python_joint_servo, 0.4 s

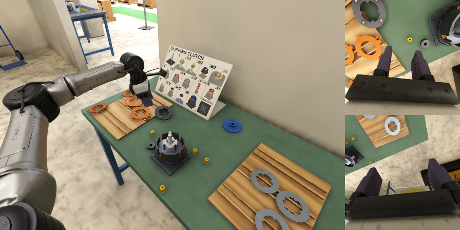R joints 129 7 -104 66 -52 99 -123, 534 1 436, 0 0 -100, 0 -100 0, 94. L joints 94 92 -88 88 -82 83 -28, 421 638 181, 23 -13 -96, -42 -91 2, 41. Torso joints 305. Base. Camera 203 72 613, 39 65 -65, 86 -52 0
right.servo_j([2.244, 0.128, -1.813, 1.148, -0.907, 1.724, -2.152])
right.gripper.move(0.094)
left.servo_j([1.645, 1.600, -1.542, 1.540, -1.435, 1.448, -0.487])
left.gripper.move(0.041)
torso.move(0.305)
base.move(0.000, 0.000, 0.000)

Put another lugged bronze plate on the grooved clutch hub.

left.servo_j([1.547, 1.543, -1.589, 1.313, -1.462, 1.289, -0.365])
